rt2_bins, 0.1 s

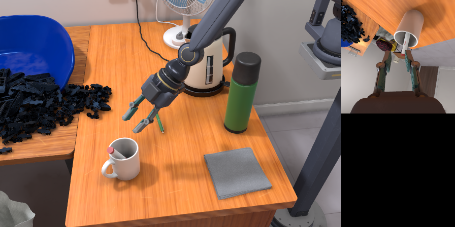R 702 134 173, 63 9 -77, -56 74 -37, 32. Camera 678 706 727, -9 -73 -68, -99 12 0

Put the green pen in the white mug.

0 124 122 125 108 130 133 171
